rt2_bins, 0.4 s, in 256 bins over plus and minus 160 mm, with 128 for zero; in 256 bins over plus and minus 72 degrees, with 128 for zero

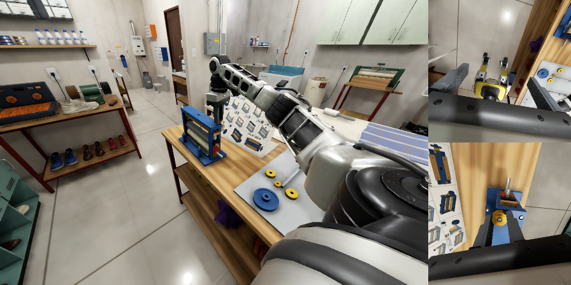R 534 -440 227, 0 1 -100, -30 95 1, 25. L 403 15 531, 0 0 -100, 0 -100 0, 110. Base. Head -40 34. Camera 108 -57 495, 63 -53 -56, -64 -77 0

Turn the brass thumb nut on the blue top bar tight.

0 128 128 128 128 128 128 162 128 128 128 128 128 128 0 128 128 128 128 128
